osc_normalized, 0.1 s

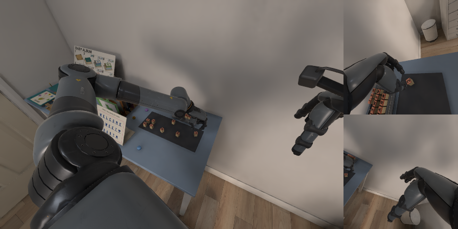R 441 -53 382, 0 0 -100, 100 0 0, 96, tips 17 -13 122, 29 106 123, 6 107 125, -18 107 121. L 532 238 73, -1 0 -100, -71 70 1, 11, tips 16 -27 123, 25 -66 125, 6 -43 75, -13 -40 66. Camera 112 53 621, 53 45 -72, 65 -76 0

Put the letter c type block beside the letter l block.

[0.000, 0.000, 0.000, 0.000, 0.000, 0.000, -1.00, 0.000, 0.000, 0.000, 0.000, 0.000, 0.000, 0.000, 0.000, 0.000, 0.000, 0.000, 0.000, -0.003, -0.001, 0.001, 0.000, 0.007, 0.221, 0.78, 0.000, 0.000, 0.000, 0.000, 0.000, 0.000, 0.000, 0.000, 0.000, 0.000, 0.000, 0.000]
